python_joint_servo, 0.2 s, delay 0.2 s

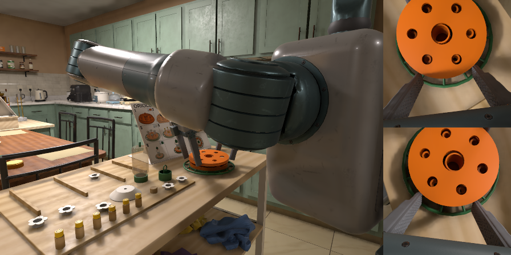R joints 94 50 -97 111 -83 69 -24, 576 -191 871, 4 30 -95, 99 -11 0, 97. L joints 103 19 -110 97 -72 57 -25, 595 -29 872, -3 -30 -95, -100 10 0, 96. Torso joints 619. Base. Camera -149 480 1154, 81 -56 -17, -56 -83 0
right.servo_j([1.632, 0.865, -1.696, 1.933, -1.443, 1.201, -0.424])
right.gripper.move(0.097)
left.servo_j([1.793, 0.332, -1.926, 1.688, -1.262, 0.989, -0.435])
left.gripper.move(0.096)
torso.move(0.619)
base.move(0.000, 0.000, 0.000)

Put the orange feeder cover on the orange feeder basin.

right.servo_j([1.623, 0.862, -1.696, 1.931, -1.445, 1.189, -0.425])
left.servo_j([1.788, 0.327, -1.930, 1.683, -1.256, 0.980, -0.443])
left.gripper.move(0.095)
